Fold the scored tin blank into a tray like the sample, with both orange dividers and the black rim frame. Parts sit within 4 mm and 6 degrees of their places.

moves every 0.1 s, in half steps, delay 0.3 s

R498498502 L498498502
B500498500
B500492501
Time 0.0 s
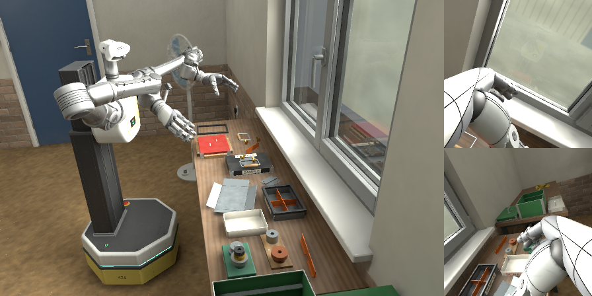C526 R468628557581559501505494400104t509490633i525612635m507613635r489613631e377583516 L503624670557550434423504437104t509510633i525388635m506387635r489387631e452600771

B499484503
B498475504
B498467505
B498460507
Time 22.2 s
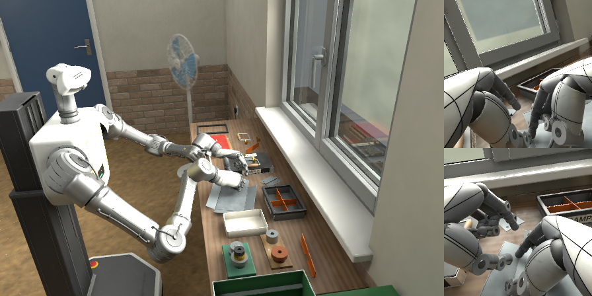C526 R509702571514576563597501477023t514524634i517579636m507547580r489543571e449691465 L515693573538583458413547515025t514478635i516421636m507453580r489456572e408690650

R496518498 L506516544
L504526528e487496513
R498518498496498498500 L501530508
Rt498487501 L497520490
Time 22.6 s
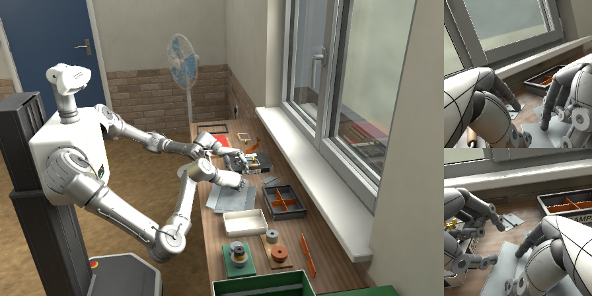C526 R509702571514576564597501478023t514524634i517579636m507547580r489543571e449691465 L516694581538583458413547515025t514478635i516421636m507453580r489456572e406688653

R496518498 L496508482
R496518500 L496502480
Rt498487502 L496500480
R498518502 L496496480
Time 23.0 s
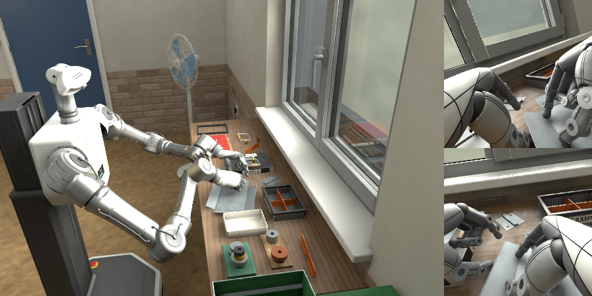C526 R509702571514576563598500478023t514523633i517579636m507547580r489543571e449691465 L517699583538583458413547514024t514477634i516421636m507453580r489457572e403688654

Rt498491502i500498500 L496492482
Rt499503500i500493499m500500498r500500499 L497488484
R497520506500500498500t500510498i501488497m500500496r500500497 L497486484t500499499
Rt501511498 L496486482
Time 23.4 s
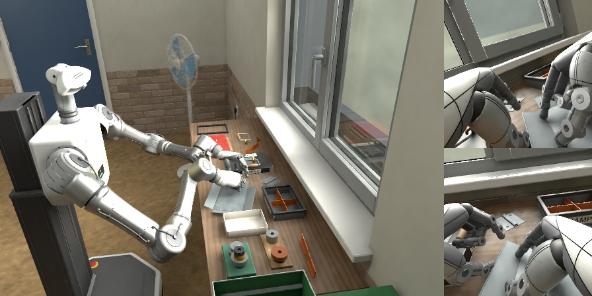C526 R509702570513577563598501479025t514522634i517579636m507547580r489543571e449691465 L516699581538583459413547515024t514478634i516421636m507453580r489456572e404689653

R498520504t500507499i500495499m500500497r500500497 L496488482
R502518502t500503500i500503501m500500497r500500497 L496488482
R502516502t499496502i498512503m500500502r500500503 L494484478
R502516502i498514503m500500505 L494482476
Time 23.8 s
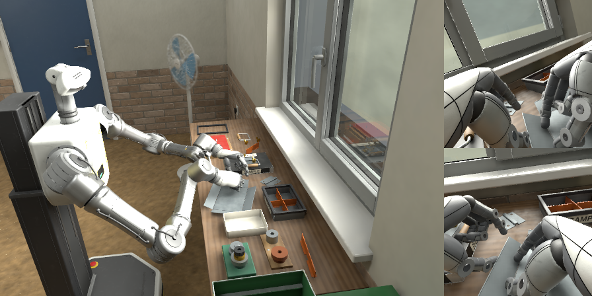C526 R509702571513576563598501480017t515525633i517569633m507547577r489543569e449691464 L516697580538583459413547515024t514478634i516421636m507453580r489457572e405689653

R502516502t499496502i498516503 L494484474t500498500
R500516504t499496501i498517502 L494486474
R501516506t499496501i498518502 L494490476t501497500
R501514506i498517502 L494492476
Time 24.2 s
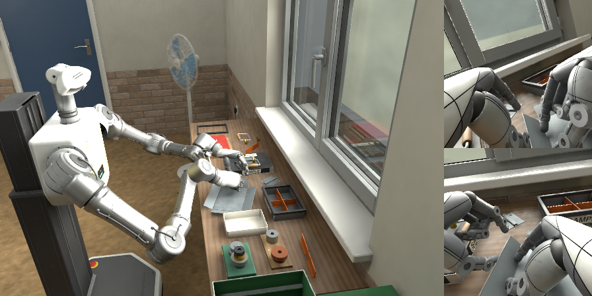C526 R509702570513576564598500479018t514524634i517570634m507546579r489543571e449691464 L516695578538583459413547515025t514479634i516421636m507453580r489457572e406689652

R499514506i499513502 L496494478
Ri501508501
Ri501503500 L497498488
Ri502501500
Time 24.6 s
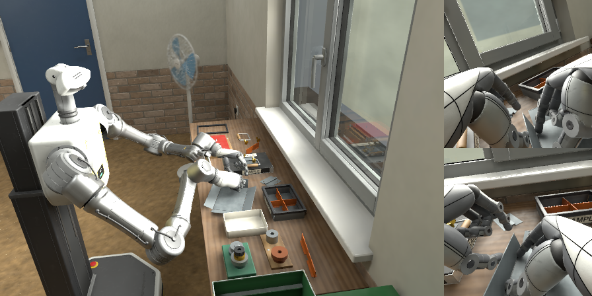C526 R509702569514576563598500479027t514523634i515584636m507547580r489543571e448691463 L515693574538583459413547515024t514478634i516421636m507453580r489456572e407689651

R501514508i502499500
Ri502497500 Lt501497500
Ri503496500 L497500490
Ri503494500 L497500486
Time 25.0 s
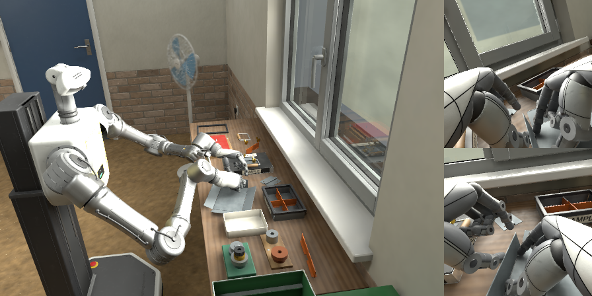C526 R509702569513576563598501479028t514523634i514587636m507547580r489543571e448691463 L515693574538583459413547515024t514478634i516421636m507453580r489456572e408690650

Ri503493500
Rt500498500i503492500
Ri503491500
Ri504490500
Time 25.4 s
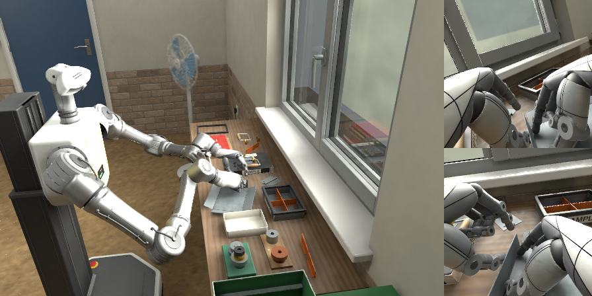C526 R509702568513577563598501479028t514522634i515586636m507547580r489543571e448691463 L515693573538583459413547515024t514477634i516421636m507453580r489456572e408690650

Ri504489499
Ri504488499
Rt500500501i503487498
Ri503487499 L499500490
R497512508 L499500488
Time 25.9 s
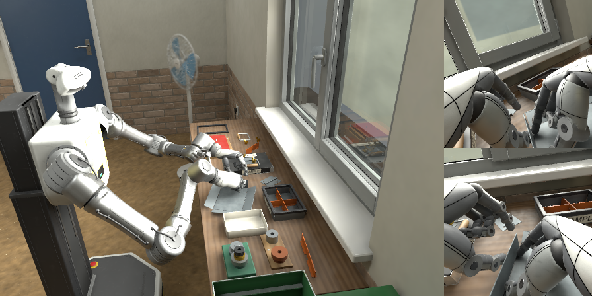C526 R509702568514577563598501478028t514521634i515584636m507547580r489543571e448691463 L515693573538583459413547515024t514477634i516421636m507453580r489456572e408690650

R497514508t500501500i503490499 Lt501497501
hold
R494508505500500498500 L500500498498502500500
R492498499500506498500t500501500 L501498510498506500500
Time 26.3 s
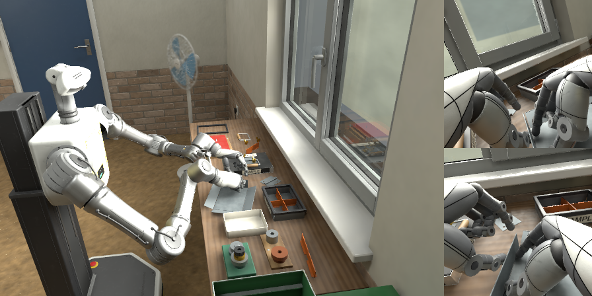C526 R509702568514577563597501478026t514521635i516579636m507547580r489543571e448691463 L515693573538583459413547515024t514478634i516421636m507453580r489456572e408690649

R492494499498506498500i502493499 L504494520498506500500
R497494506i500499500e505494508 L502484520t500500499
R501494516500500498500i498506501e507492513 L502472518t500502499
R504496524i498508501e508494521 L502462522
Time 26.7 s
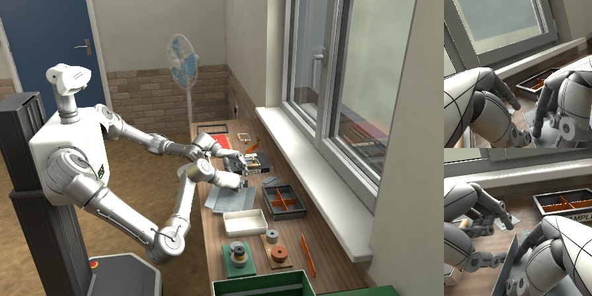C526 R509702568514576563597501476021t514523634i518574635m507547580r489543571e448692464 L515693573537583459413547517023t514476635i516421636m507453580r489456572e408688651

R504498528i498508501e506496526 L504468526
R504498528i499504500e506494528 L504484528t500501500
R502498524i499502500e506496524 L504496524
R501498516 L501500516
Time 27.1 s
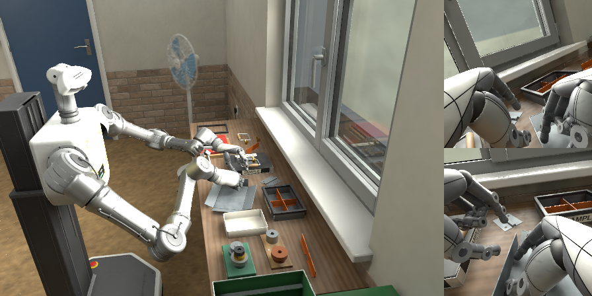C526 R509701571516577562597500474021t514523634i518573635m507547580r489543571e449691467 L516689577536583457414547518022t514476634i516421636m507453580r489457572e408683656

R501494506 L501498508
R499486494
R497470490 L498492498
R497450494 L496484496500502498500
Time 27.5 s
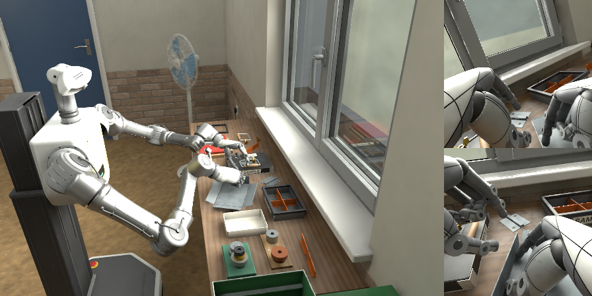C526 R510701577516577562597500474024t514523634i516579635m507547580r489543571e450690472 L517686584536583457414547518024t514477634i516421636m507453580r489456572e408679659

R495444492498490498500e523470490 L488480495503508494500
R495454486496478496500e525466468 L475482492507514489500
R496470480494468497500e520468452 L465488487509520487500
R494486478494464497500e515470446 L461496485511524485500
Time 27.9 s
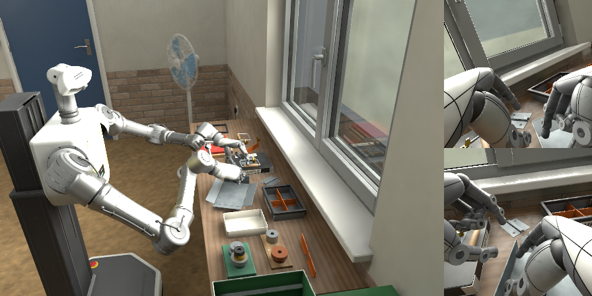C526 R510695576517577562597500474024t514523634i516579635m507547580r489543571e452689472 L517685584536583457414547519024t514477634i516421636m507453580r489457572e408678660

R492494479494464497500 L459498486511526483500
R494498476494464497500 L459500486511526483500
R494496478494462497500 L459500486511526483500
R492498479494462497500 L461498485511526485500
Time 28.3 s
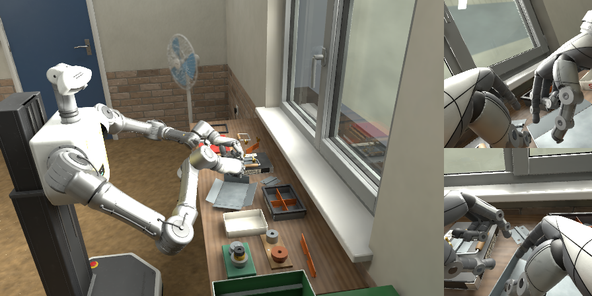C526 R508689573506579561600497495024t514523634i516579635m507547580r489543571e456682463 L511682582538582457422554533024t514477634i516421636m507453580r489456572e404674665

R492498481494462497500 L462498483511526485500
R490496483494464497500 L462498481511526483500
R490498483494464497500 L462498479511526483500
R489498485494462497500 L464498479511526485500
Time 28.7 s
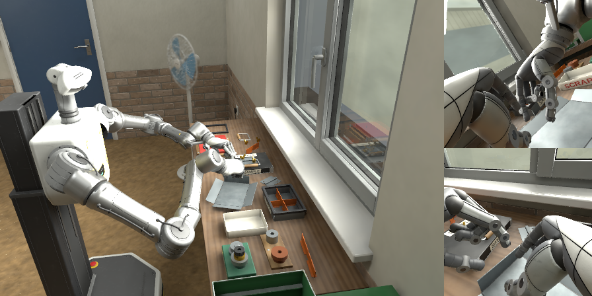C526 R506689568492582556597494523024t514523634i516579635m507547580r489543571e459675453 L502682579540580457438559551024t514477634i516421636m507453580r489456572e401666671

R487498487492462497500e520442480 L466500479511526485500
R485496489492464497500e521440486 L466500477511524485500
R483496491494464497500 L468498475511524485500
R483496493494464497500 L469498473511526485500
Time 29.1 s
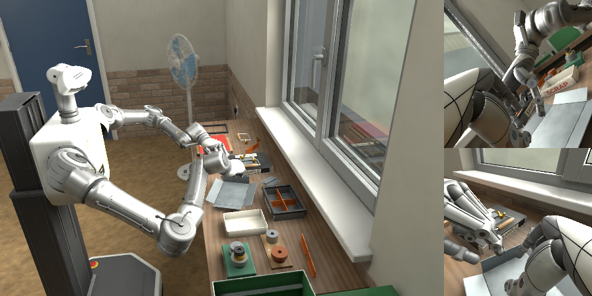C526 R504689565481585549589493546024t514523634i516579635m507547580r489543571e462665446 L495682575542579456454561565024t514477634i516421636m507453580r489456572e401656675

R481498494494464497500 L469498473511526485500
R482498496492462497500 L469500471511526483500
R480496498492462495500 L471498470511526483500
R480496498493464495500 L471498470511526485500
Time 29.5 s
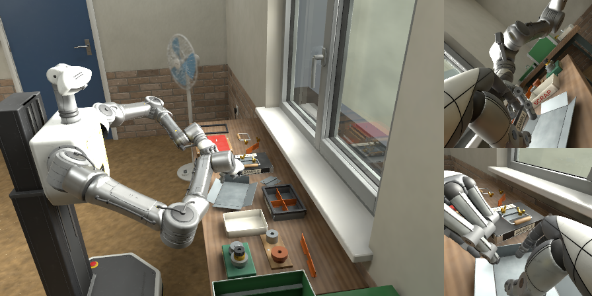C526 R500689563471589536570494571024t514523634i516579635m507547580r489543571e465654444 L488682570543577454477559577024t514477634i516421636m507453580r489456572e404645677

R478498498494464497500 L471500470511524485500
R478498498492466497500 L473502470511524485500
R482498498494472497500 L478512476509520489500
R488502497496480498500 L482524481505514493500
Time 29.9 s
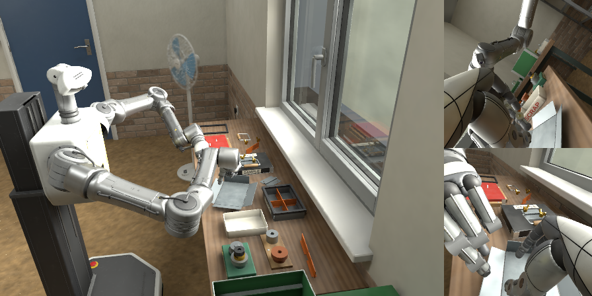C526 R497689562466591524550496586024t514523634i516579635m507547580r489543571e468647446 L483682565544576452497555584024t514477634i516421636m507453580r489456572e410633676

R492502499498488500500 L489522487504508496500
L495510494502504498500
hold
R498498498
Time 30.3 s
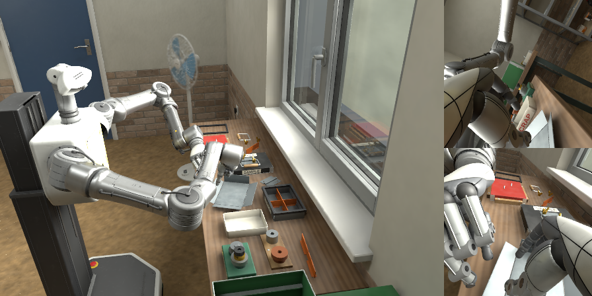C526 R492689561464593511528500596024t514523634i516579635m507547580r489543571e470645450 L477685559544575450517548586024t514477634i516421636m507453580r489456572e416628673

hold
R500512498 L498510498
R500530498 L498526500
R500544500500502500500 L498538500500502500500
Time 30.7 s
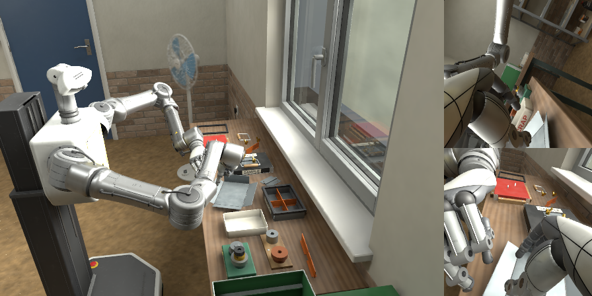C526 R492689561464593510526500597024t514523634i516579635m507547580r489543571e470645451 L477687558544574450519547586024t514477634i516421636m507453580r489456572e417628672

R500550500 L498542500
R500548498500502498500 L498540502502502502500
R498542498 L498536500
R496528498 L502526498
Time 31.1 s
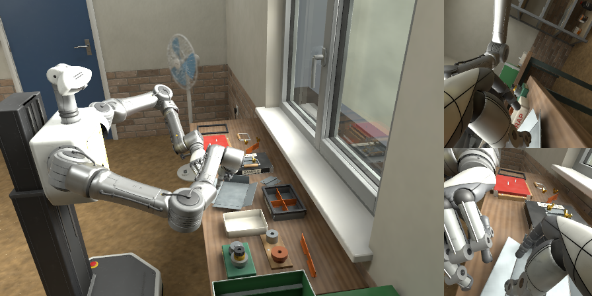C526 R492695561464593510526500596024t514523634i516579635m507547580r489543571e469648451 L477692559543574449519547586024t514477634i516421636m507453580r489456572e417631672

R496520496 L510512497
R496520498 L518504496
L520502494
R494520499 L516498497
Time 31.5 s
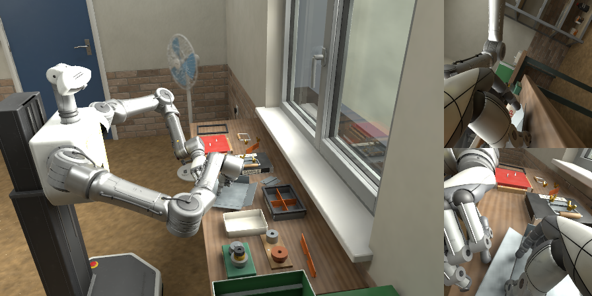C526 R493702561465593510527500596024t514523634i516579635m507547580r489543571e468652452 L477700559542575449520547586024t514477634i516421636m507453580r489456572e418635670

L514492497t500503501
R492520499 L512488495500502498500t499504501
L512484495
Rt500500501 L512482497t500502500
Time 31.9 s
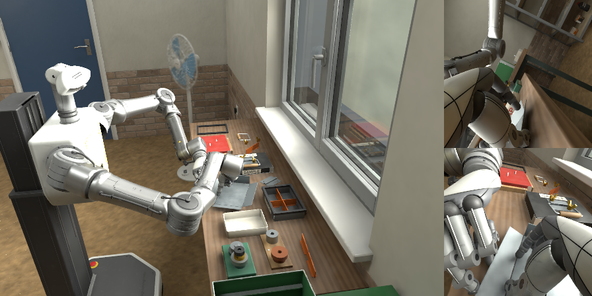C526 R493702561465593509527501596024t514522634i516578635m507547580r489543571e469652452 L479700559542576450519547586021t514475633i516421636m507453580r489456572e420635669

R490520499502500502500 L514484497
R490520499 L516484497
R490518499 L518482494
L518482494
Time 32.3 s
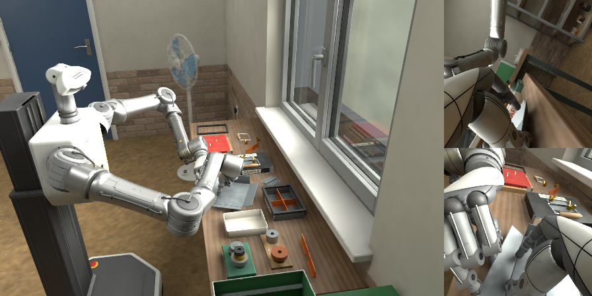C526 R493702561465593510528500596024t514523634i516578635m507547580r489543571e469652452 L481698558542575449519547586024t514478634i516421636m507453580r489456572e421634669

L520482494
R488516501 L520484494
L522486494
R488514501 L524488494t500501501
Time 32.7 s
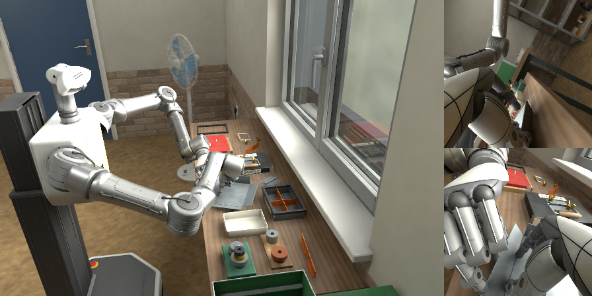C526 R494702561465593509527501596023t514523634i516579635m507547580r489543571e469652452 L483696558542576449519547586024t514478634i516421636m507453580r489456572e423632668

Rt500499501 L524488494
R488512501i501499501 L520490494
hold
hold
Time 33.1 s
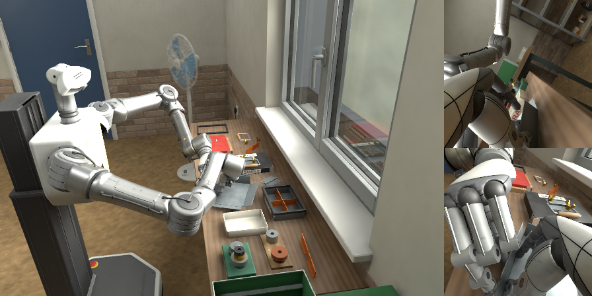C526 R494702561465593509527501596024t514523634i516579635m507547580r489543571e469652452 L485695557541576449519547586024t514478634i516421636m507453580r489456572e425630666

R484514501i502499500
Rt500498500
R492508501502502504500 L502494502500504496500
R504498500502506502500 L491492507500508496500t500500499
R504494502502506502500 L483486510500508496500
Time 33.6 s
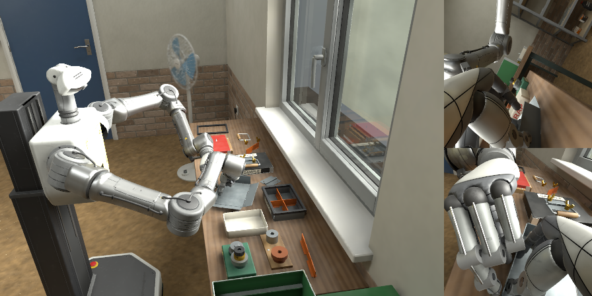C526 R494702561465593509527500596023t514524635i515579636m507547580r489543571e469652452 L487694557541576450518547586024t514478635i516421636m507453580r489456572e426629666

R496494502e500496498 L478476506
R484496503i499500500 L478470504
R476498504t500501500 L476468504
R476498504 L478476504
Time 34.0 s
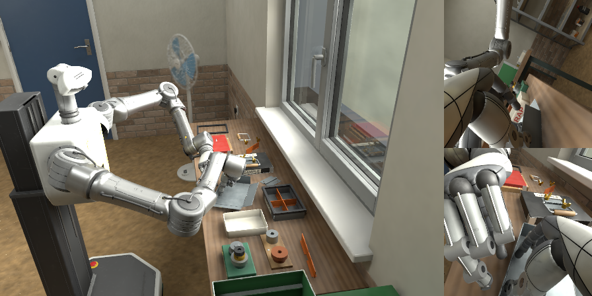C526 R495702561464593511530501595024t514522635i517578636m507547580r489543571e469652452 L486693558541575448522547585024t514478634i516421636m507453580r489456572e425626666

R480498504 L484488501
R490494501t500501499 L490498499
R502486498 L496500500
R510470495502500498500 L502498500502500500500
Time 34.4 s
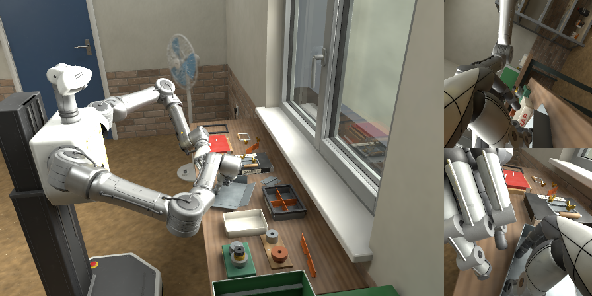C526 R491701562464593511530500595024t514522635i516579636m507547580r489543571e469651451 L481687559541575448522547585024t514478634i516421636m507453580r489456572e421622669

R512450497 L506498499504500498500
R530446497509500493500 L526502498509500493500
R560458497519500484500 L554504499521498488500
R584474495526500478500 L576504497529496483500
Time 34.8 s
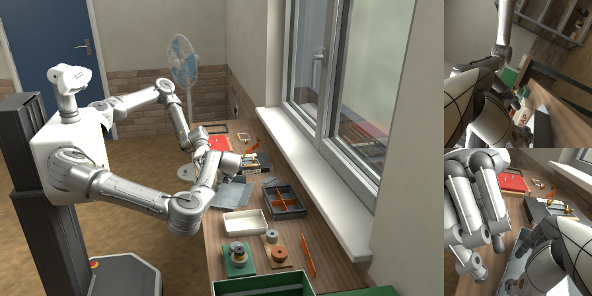C526 R492697562465593512530499595023t514523634i516579636m507547580r489543571e469650451 L481687560541575448523546586024t514478634i516421636m507453580r489456572e421622669

R592482496530500477500 L584504497530496481500
R592488496530500475500e495528510 L584506499532496481500
R592488496530502475500e495528516 L584506501532496481500
R584490497528502477500e496532524 L576504499529496483500
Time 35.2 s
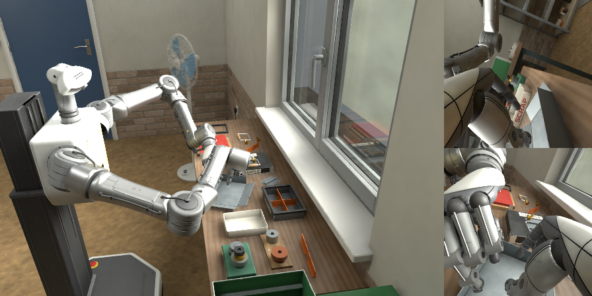C526 R507689563476594526529482594023t514523634i516579636m507547580r489543571e469649450 L494688560549578461525530592024t514478634i516421636m507453580r489456572e427617664

R570492498524502480500e496532528 L564502498525496486500
R544496498515500487500e498520524 L540500500517496490500
R518498498 L516498501508498495500
hold
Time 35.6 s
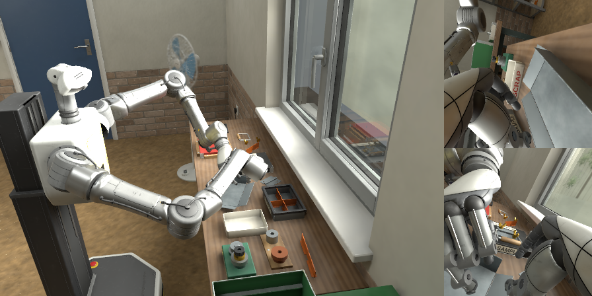C526 R527687563491589545524458587023t514523634i516579636m507547580r489543571e468655453 L512690561559578480525506597024t514478634i516421636m507453580r489456572e438608652

hold
hold
hold
hold
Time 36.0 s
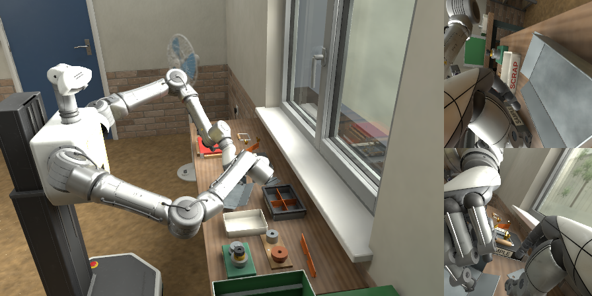C526 R531686563495587549522453585023t514523634i516579636m507547580r489543571e468657455 L516690561562577485524500597024t514478634i516421636m507453580r489456572e441606648

R496496500 L496502500
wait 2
R498500500 L498500498
R498516500500502500500 L498516498
R498532498 L500534498
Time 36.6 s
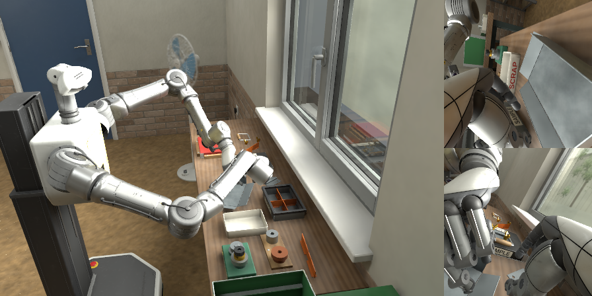C526 R531686563495587549522453586023t514523634i516579636m507547580r489543571e468657455 L516690561562577485524500597024t514478634i516421636m507453580r489456572e441606648

R498542498502502500500 L500546498500502498500
R498544496 L498548496
R498540496500502498500 L498544498
R496532498 L498536498
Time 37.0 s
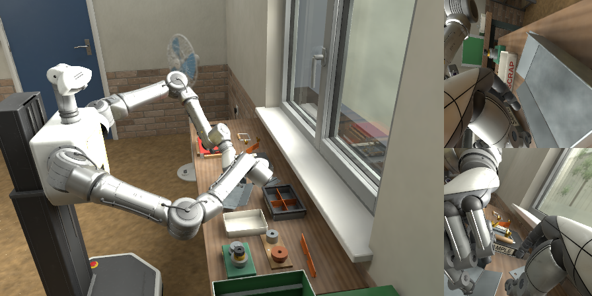C526 R531689563495587549523453585023t514523634i516579636m507547580r489543571e467659456 L516693561562577485524500597024t514478634i516421636m507453580r489456572e441610648

R490518501 L498522498500502500500
R484508503
R484504503
R480500506500500502500t500500501 L504516500t500499501i501498501
